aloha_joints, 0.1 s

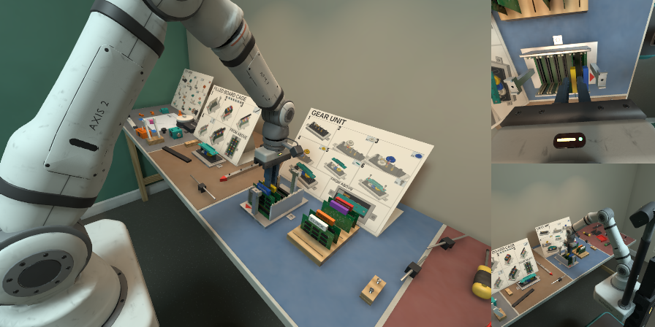R joints -9 31 104 0 45 -84, 579 81 117, 0 0 -100, -100 -6 0, 15. Torso joints 484. Base. Camera 171 -338 517, 51 70 -51, 82 -58 3
[-0.155, 0.537, 1.823, 0.001, 0.779, -1.473, 0.14, 0.484, 0.000, 0.000, 0.000]

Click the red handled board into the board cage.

[-0.101, 0.526, 1.739, 0.001, 0.875, -1.526, 0.17, 0.484, 0.000, 0.000, 0.000]
